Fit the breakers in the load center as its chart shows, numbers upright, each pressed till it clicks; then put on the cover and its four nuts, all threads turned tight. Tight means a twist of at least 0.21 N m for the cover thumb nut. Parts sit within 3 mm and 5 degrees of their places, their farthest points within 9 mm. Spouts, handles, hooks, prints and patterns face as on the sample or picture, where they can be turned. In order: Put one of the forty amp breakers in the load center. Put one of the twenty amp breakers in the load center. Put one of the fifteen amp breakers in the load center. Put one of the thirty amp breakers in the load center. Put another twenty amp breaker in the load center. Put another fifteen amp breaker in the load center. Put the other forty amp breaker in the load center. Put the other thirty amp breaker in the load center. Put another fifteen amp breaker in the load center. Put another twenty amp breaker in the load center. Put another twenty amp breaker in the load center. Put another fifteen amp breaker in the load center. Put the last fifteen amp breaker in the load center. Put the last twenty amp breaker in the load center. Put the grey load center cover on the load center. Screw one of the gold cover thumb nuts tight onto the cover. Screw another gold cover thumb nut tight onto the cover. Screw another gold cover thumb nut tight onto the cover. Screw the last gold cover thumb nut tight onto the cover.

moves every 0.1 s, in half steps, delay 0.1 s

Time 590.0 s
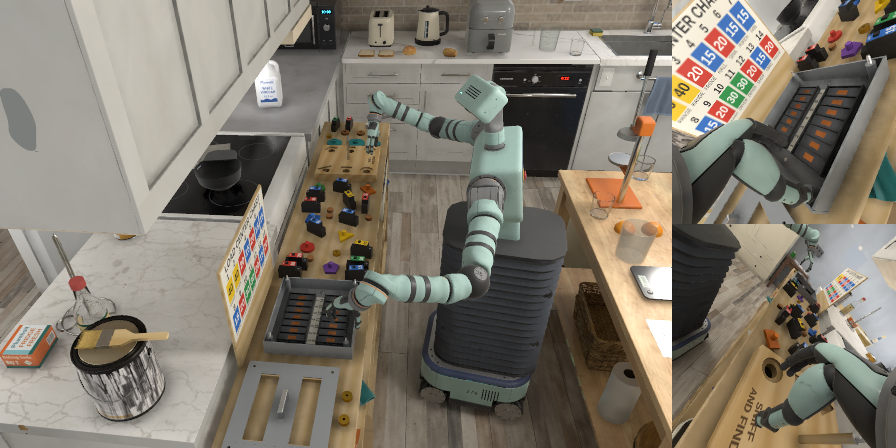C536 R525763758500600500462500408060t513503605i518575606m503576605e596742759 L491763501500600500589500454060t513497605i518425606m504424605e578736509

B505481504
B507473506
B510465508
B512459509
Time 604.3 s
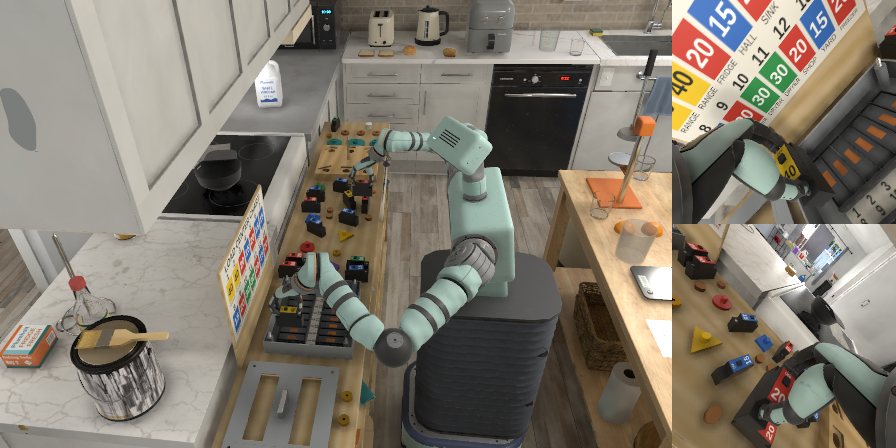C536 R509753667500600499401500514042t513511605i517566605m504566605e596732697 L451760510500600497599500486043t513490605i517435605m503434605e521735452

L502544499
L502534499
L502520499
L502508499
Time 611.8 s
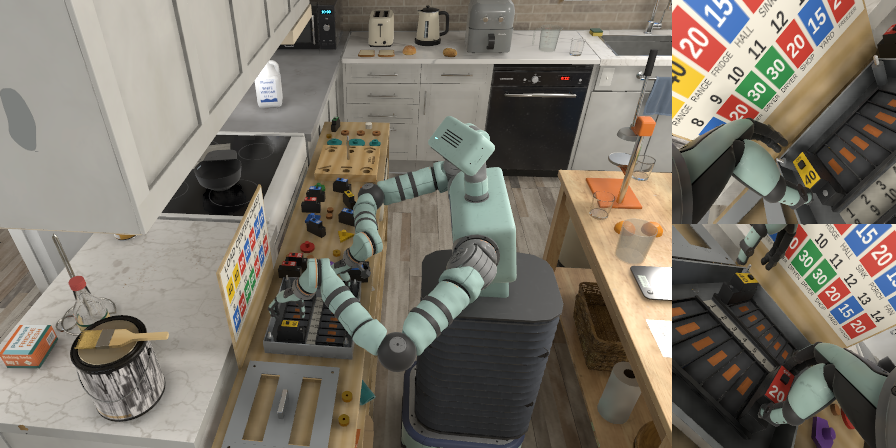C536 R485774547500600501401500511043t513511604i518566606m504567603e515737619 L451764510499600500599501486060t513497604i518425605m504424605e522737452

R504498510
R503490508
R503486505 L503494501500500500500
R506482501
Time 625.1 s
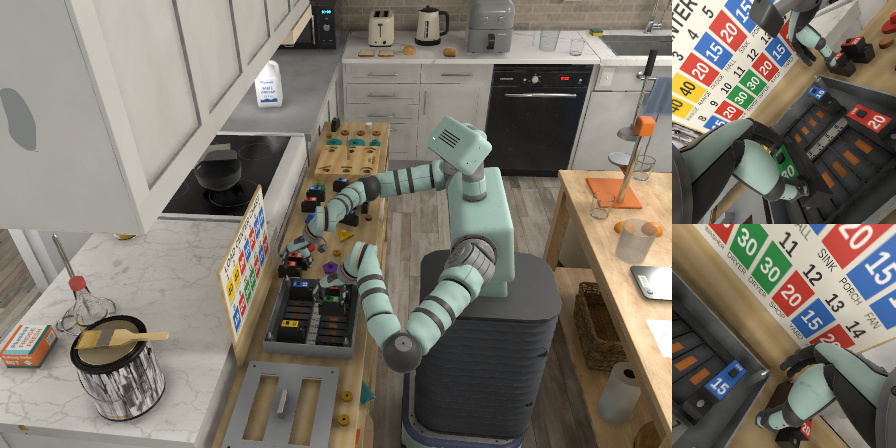C536 R454764567500600501401500512059t513503604i518575605m503575605e514732628 L481762520500600499599500487043t512489604i517434605m503433605e526733447

R487506600 L503536501
R489516587e519508561 L504532502
R494526558 L501518502
R498530527
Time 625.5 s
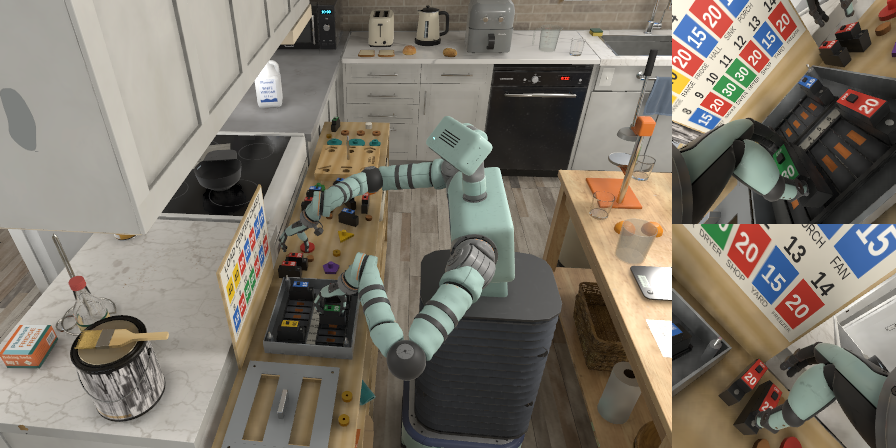C536 R450766589500600500401500512060t513503604i518575605m503575605e519734645 L482771520499600499599500487043t512489604i517434605m503433605e528740447

R501518509 L503496501
Lt502478496
hold
hold
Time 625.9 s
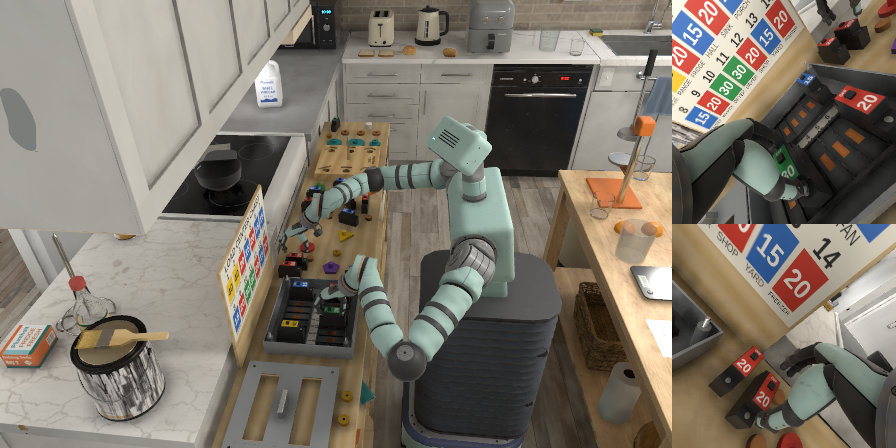C536 R450770592500600500401500513060t513503604i518575605m503575605e520736648 L481772520499600499599500487043t512489604i517434605m503433605e528740447

R500516500t500506500i500495500m500495500 L502500503
R500534500 L502506503498498501500
R503532501i500495500m500495500 L501508502
R504520502t500505500i500495500m500495500 L503510501
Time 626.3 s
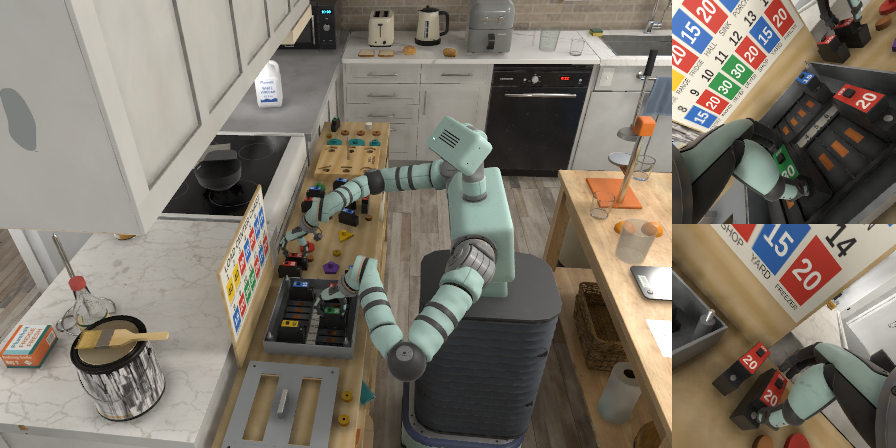C536 R449776592500600500401500513051t513507604i518571605m503571605e520738647 L481773521499600499599501487043t512489604i517434605m503433605e528741448

R503510501t500505500i500495500m500495500 L504514502
Ri500495500m500495500 L504518502
R503500501i500498500m500499500 L503522501
Rt501511499i500494499m501498499 L502526499
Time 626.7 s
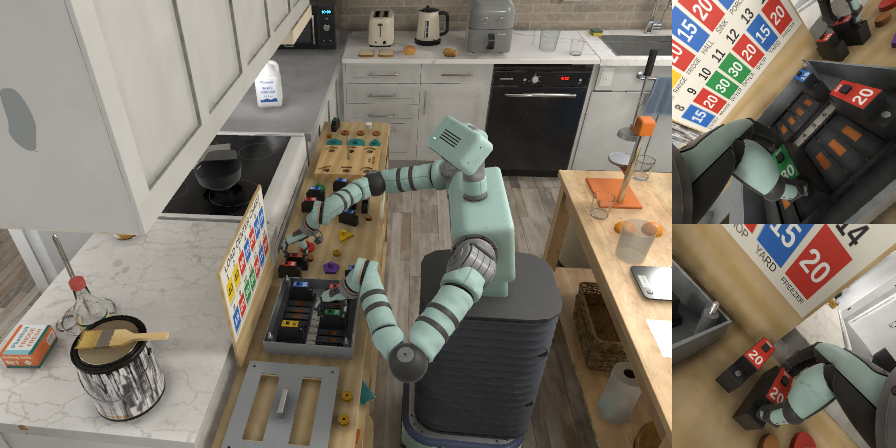C536 R450778592500600500401500513045t513510605i518567605m503567605e521740647 L482775521498600499599502487043t512489604i517434605m503433605e529743448

Rt501520497i499489498m501495499
Rt501521496i499487498m500494499 L502526499
Rt501522496i499486498m500492499
L502526499
R497496499
R497484499
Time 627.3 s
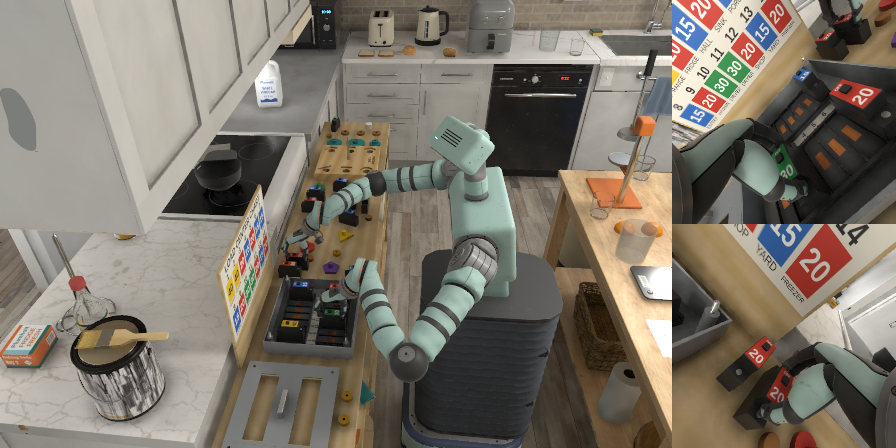C536 R450778592500600500401500513042t513511604i517566605m503567605e521740646 L481775521499600499599501488043t512489604i517434605m503433605e528743448

R497468499
R500450500
R500436500
R499430498
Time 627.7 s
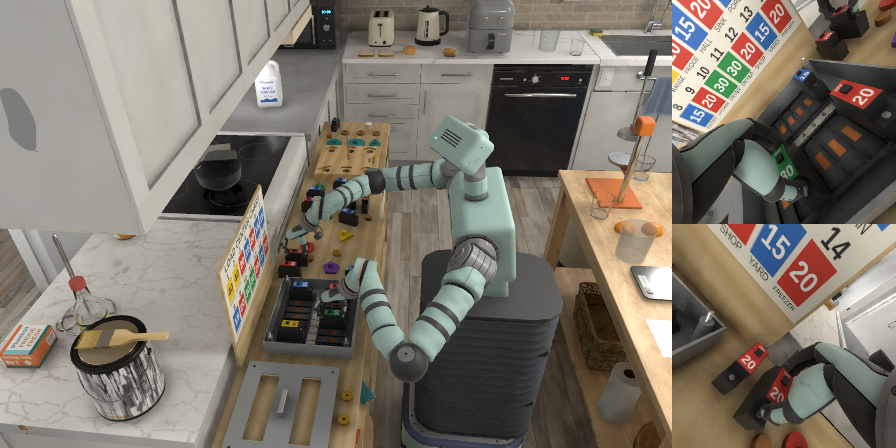C536 R450772592500600500401500513042t513511604i517566605m503567605e520738647 L481775521499600499599501488043t512489604i517434605m503434605e528743448

R499432498
R499446498
R499460498
R499476498
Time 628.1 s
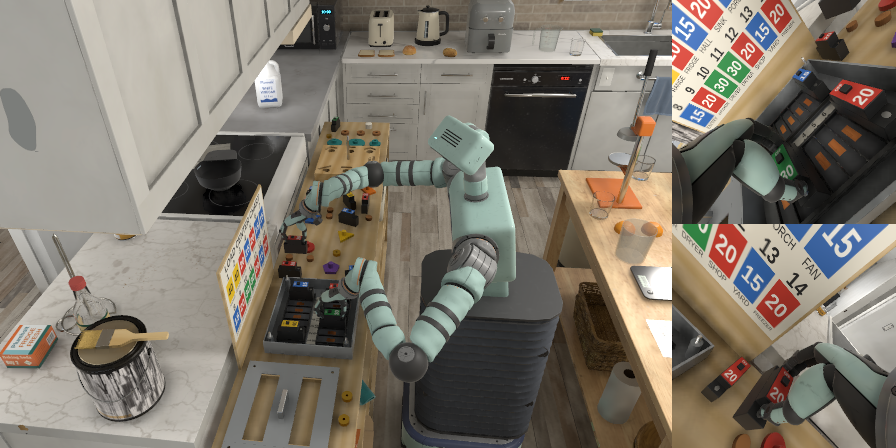C536 R450758592500600500401500513042t513511604i517566605m503567605e518731647 L481775521499600499599501488043t512489604i517434605m503434605e528743448

hold
hold
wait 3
R496500498
R495502496
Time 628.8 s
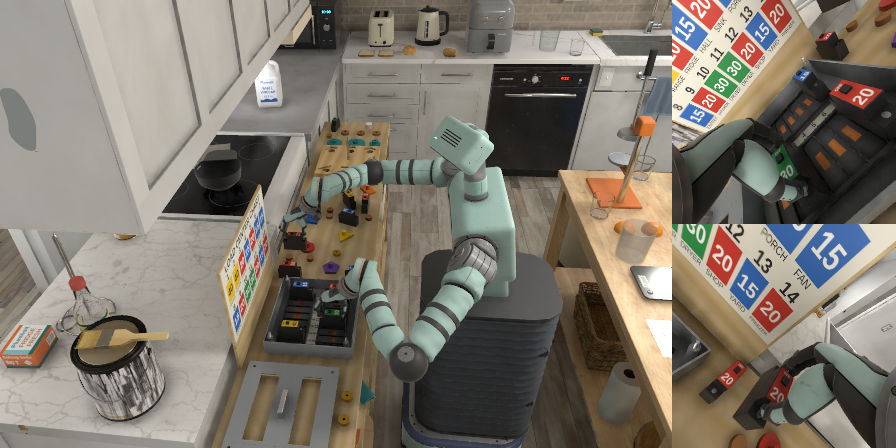C536 R450755592500600500401500513042t513511604i517566605m503567605e518729647 L481775521499600499599501488043t512489604i517434605m503434605e528743448

hold
hold
hold
L502514499t501489499i500507500m500504500
R500498496 L503504498t501500500i500501500m500501500
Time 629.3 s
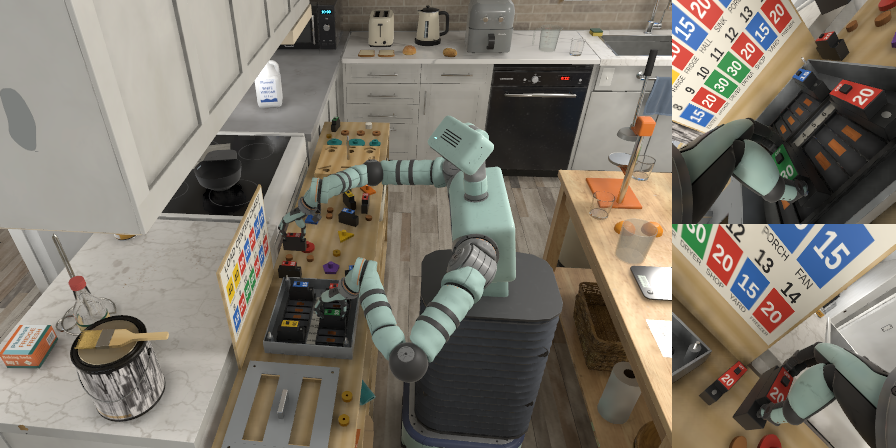C536 R450756592500600500401500513042t513511604i517566605m503567605e518729646 L481775521499600499599501488043t512489604i517434605m503434605e528743448

R512496478 L503500498t500501500i500499500m500499500
R529494456 L503494501t500501500i500498500m500498500
R545494429 L504474500t499501500i500497500m500497500
R557496407 L506452494t500502500i500497500m500497500
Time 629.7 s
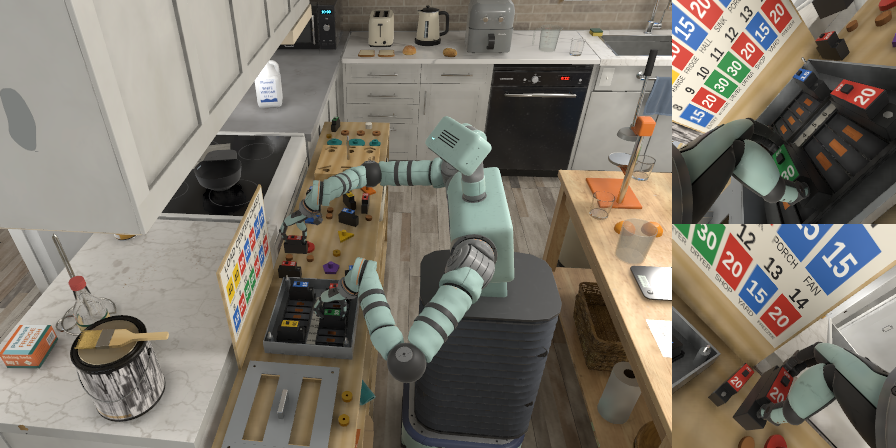C536 R452756587500600500401500512042t513511604i517566605m503567605e517729644 L481775521499600499599500487047t512492604i517433605m503432605e528742448

R563496397 L505438471t500506500i500493500m500493500e511456476
R563498394 L507434439e541444456
R565498393 L510446411502500499500t501504500e578434437
R563496394502500499500 L511460394e605424434
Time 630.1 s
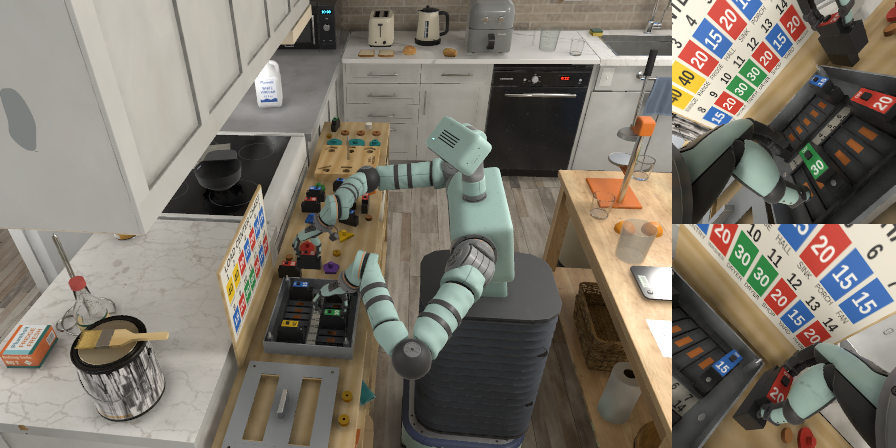C536 R465756564500600500401500513042t513511604i517566605m503567605e514727631 L482763513499600499599501487057t512496604i517426605m503426605e532732442

R562496400 L511466394e609414448
R559498406 L510468404500500500500
R547512425e506494454 L507472425e567506479
R534530448500498500500e509510450 L506480442e539554487
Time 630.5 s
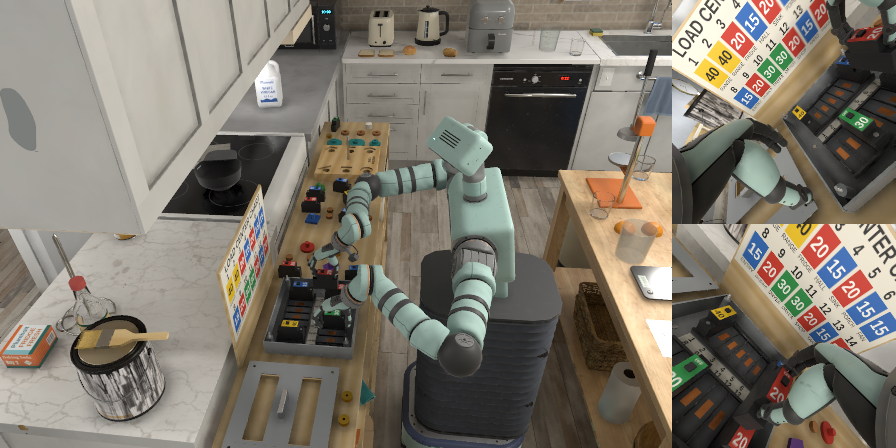C536 R478756541500600502401500513042t513511604i517566605m503567605e513723611 L484755490499600500599501487060t513497604i517425605m503425605e556713431

R517542470 L504490465
R506544491 L501494487
R504546502 L503498501
R502542503
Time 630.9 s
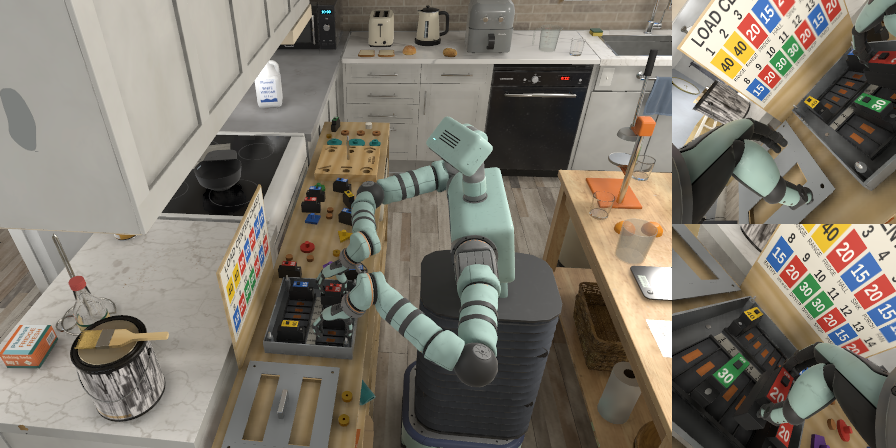C536 R482765533500600502401500512042t513511604i517566605m503567605e515726605 L484753482499600500599501487060t513497604i517425605m503425605e562721429

R502526503 L504496502500500500500
hold
hold
R503496501 L503498501
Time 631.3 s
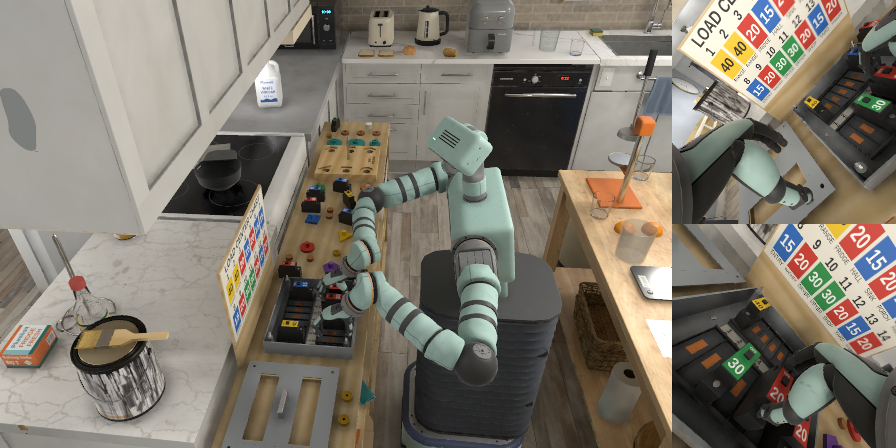C536 R483772534500600502401500512042t513511604i517566605m503567605e515730605 L484753482500600500599500487060t513497604i517425605m503425605e562721429

hold
R505498504
R508500505
R507502503
R504502502
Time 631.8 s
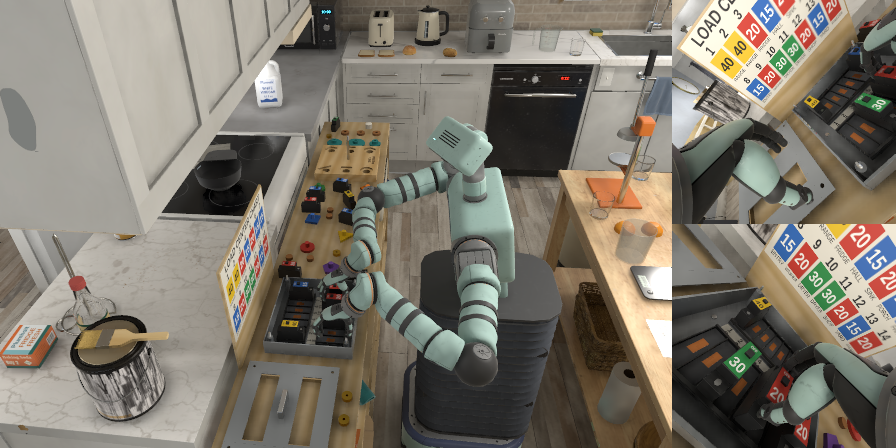C536 R483772534500600502401500512042t513511604i517566605m503567605e515731605 L484753482500600500599500487060t513497604i517425605m503425605e562721429

R504504502
R502508503
R501514502
R503518501
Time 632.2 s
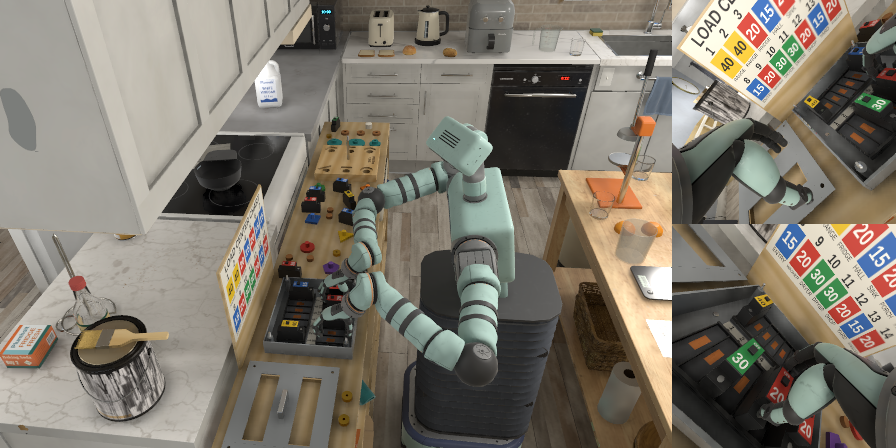C536 R483774534500600502401500512042t513511604i517566605m503567605e516732605 L484753482500600500599500487060t513497604i517425605m503425605e562721429

R504518502
R501524502
R501524502
hold
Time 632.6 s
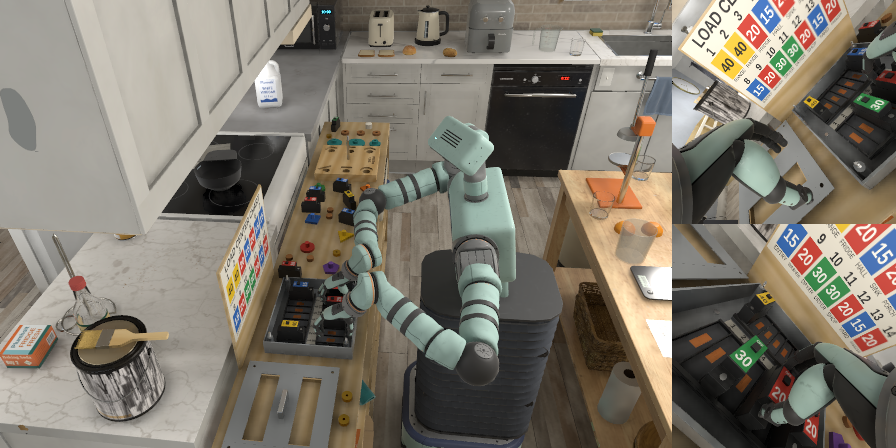C536 R483775534499600502401499512042t512511604i517566605m503567605e516733605 L485753482499600500599501487060t513497604i517425605m503425605e562721429

hold
hold
R503514501t502518497i500488498m500494499
R503504501t501508500i500495500m500497500
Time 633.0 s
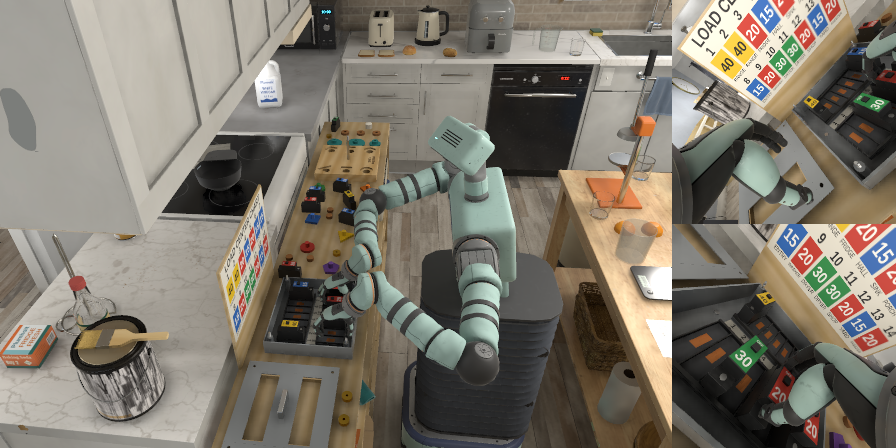C536 R483775534500600501401500512042t512512604i517566605m503567605e516733605 L485753482499600500599501487060t513497604i517425605m503425605e562721429

R503500501500500500500t500499500i500501500m500501500
R504496502t500499500
R504478502t500499500i500502500m500502500
R506458506t500499500i500502500m500502500
